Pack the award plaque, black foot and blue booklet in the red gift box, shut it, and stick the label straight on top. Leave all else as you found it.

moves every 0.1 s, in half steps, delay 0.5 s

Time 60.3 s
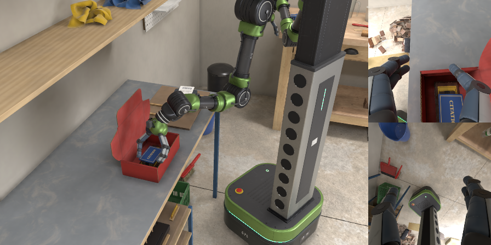C534 R622716825499600504598500520126t500425646i512574647m488574647e645693746 L463725524477572434411511544079t500548645i512453646m488452647e553706608

B471564560
B471564560
B472563560
B473561558
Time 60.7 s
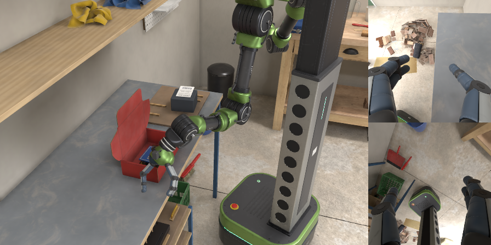C534 R583716799499600504593500535126t500425646i512574647m488574647e619693725 L474725476487572431405511529079t500548645i512453646m488452647e550706573

B474558556
B476555552
B478552548
B480547544
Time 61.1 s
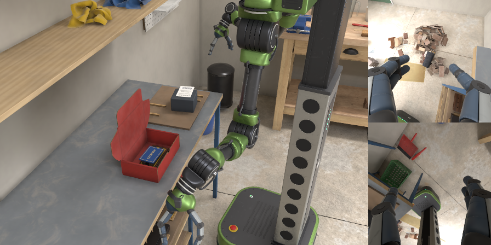C534 R540716755498600504584499554126t500425646i512574647m488574647e587693686 L500725416502572430401511509079t500548645i512453646m488452647e555706522

B482541539
B485535534
R503502506 B488529527
B491522521
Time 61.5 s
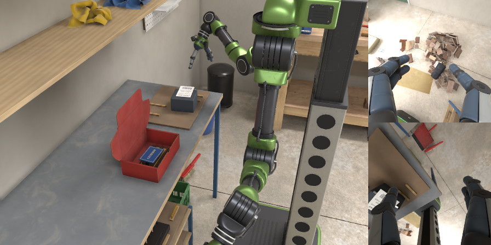C534 R515716718498600504575499566126t500425646i512574647m488574647e574693662 L525726377512572432401511494079t500548645i512453646m488452647e562706496

B494515514
B498508507
hold
hold
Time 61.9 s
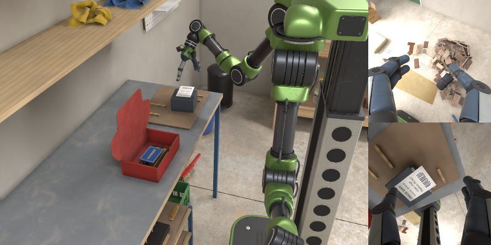C534 R497716683497600504566499575126t500425646i512574647m488574647e563693633 L553726346521572434402511481079t500548645i512453646m488452647e575706467

hold
hold
hold
hold
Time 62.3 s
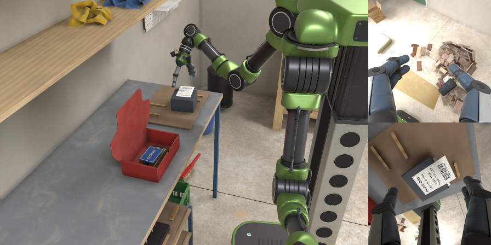C534 R493716673497600504563499578126t500425646i512574647m488574647e561693627 L561726339523572435403511477079t500548645i512453646m488452647e578706462

hold
hold
R499500499501500501500t500501500i500499500m500499500 L499498504
R486498480507496510500t500509500i500491500m500491500 L488490517497504500500t500509500i500491500m500492500
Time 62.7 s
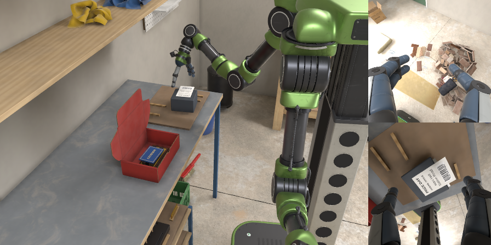C534 R493716674497600503563500578126t500425646i512574647m488574647e561693628 L561725340523572434403511477079t500548645i512453646m488452647e578706462

R468496458514490520500t500506502i500497501m500497501 L473482535493510501500t500516500i500484500m500485500
R447494434525482534500t500516504i500488503m500488503 L448470561489518503500t500514500
R432494418533476549500t500503499i500497499m500497499 L426460582484524504500
R424496407539470560500t500500498i500498499m500498499 L413452600483530505500i500497500
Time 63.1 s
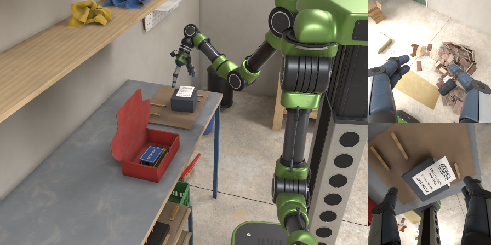C534 R493716674497600503563499578126t500425646i512574647m488574647e561693627 L561725339523572434403511477079t500548645i512453646m488452647e578706462

R418498401540468570500t500497497i500501498m500501498 L406446607483534505500
R417496400538466574500t500504500i500497500m500497500 L406444610483536505500
R417496400535466577500t500521502i500484502m500484502 L405444611483538505500
R420496402530468574500t500504501i500497501m500497501 L405446611484540507500
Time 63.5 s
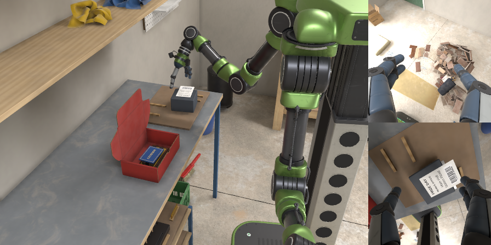C534 R488716668487599510559500580118t500433647i512568648m488568648e563696622 L557723344520570431402510482104t500561646i512440646m488440647e578707467

R424498410526472570500t500495499i500503499m500503499 L403444610483540508500
R435498424517476558500 L405444609483542508500
R447498440512482544500 L405444609484544510500
R467498463507490527500 L405446609484544510500
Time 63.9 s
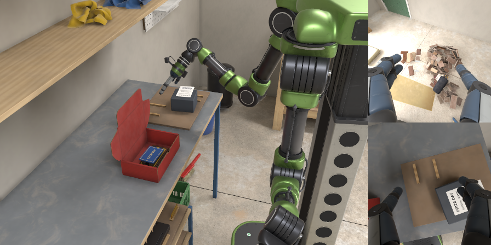C534 R472715651445580525542500591108t500437646i512563647m488563647e576705604 L539713363503562421400506501110t500564645i512437646m488437647e582708485

L403446610484544510500
L403446610486546511500
L405446611486546511500
R501500499 L408450612487546513500
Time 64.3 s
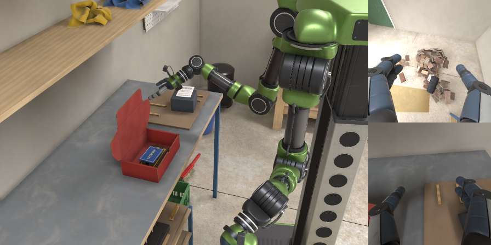C534 R460714637419553524528499596106t500438646i512561647m488561647e582707599 L524705379485555418402504520110t500564645i512437646m488437647e586707492

L407452614487548513500
L409456616486548514500
L409458619488548514500
L412462622488548514500
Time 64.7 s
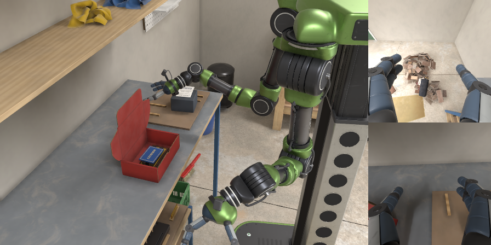C534 R455714633412543522524500597110t500436646i512563647m488563647e583707597 L505694400459545420411502546110t500564645i512437646m488437647e594706496

L413464623490548515500
L414468624491546514500
L416470626493546515500
L419474629494546514500
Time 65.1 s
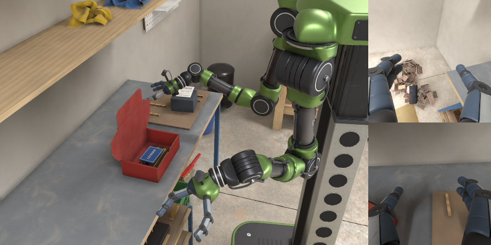C534 R455714633412543522524500597110t500436646i512563647m488563647e583707597 L491687416440537429424501565110t500564645i512437646m488437647e596705495

L420478630494546514500
L423482633494544514500
L424484634496544513500
L427488637498542513500
